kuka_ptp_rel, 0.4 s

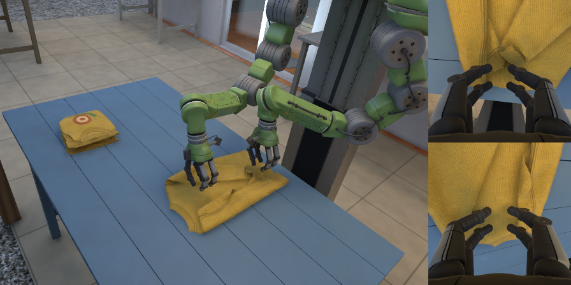R joints -11 8 34 62 152 125 60, 539 -39 55, 0 27 -96, -1 96 27, 27, tips 18 -21 146, 18 22 147, -18 21 147, -18 -21 146. L joints -47 -35 59 83 118 144 -102, 296 3 55, 1 11 -99, 0 -99 -11, 26, tips 18 21 146, 18 -21 146, -18 -21 146, -18 21 147. Torso joints 741. Base. Camera 1064 535 775, -57 -58 -58, -76 64 10

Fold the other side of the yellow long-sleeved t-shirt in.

R: PTP_REL {A1 1.62, A2 -4.18, A3 5.25, A4 2.09, A5 -7.34, A6 6.76, A7 -5.78}
R: GRIP(27.0)
L: PTP_REL {A1 2.80, A2 -0.87, A3 1.81, A4 1.59, A5 1.85, A6 0.88, A7 -2.74}
